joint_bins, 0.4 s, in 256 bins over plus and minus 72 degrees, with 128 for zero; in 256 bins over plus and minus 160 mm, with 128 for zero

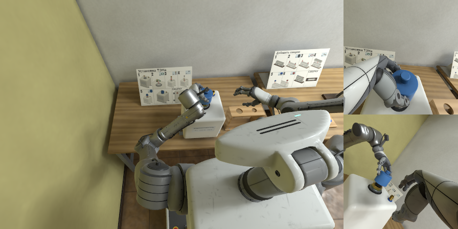R joints 87 88 -119 135 107 28 -28, 545 -223 359, 41 49 -77, 49 59 64, 69, tips 12 8 134, 26 94 135, 7 93 135, -11 43 71. L joints 34 18 -40 125 13 -87 92, 594 -26 358, 12 -65 -75, -97 -23 4, 72, tips 12 -8 134, 25 -96 136, 7 -96 136, -12 -89 131. Torso joints 793. Base. Camera 2 185 1088, 54 -1 -84, -6 -100 -2

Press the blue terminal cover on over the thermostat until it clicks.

128 128 128 128 128 128 128 171 128 128 128 128 128 128 128 128 128 128 128 128 122 128 125 124 123 136 126 139 128 127 127 127 129 127 128 128 128 128 128 128 128 128 128 128
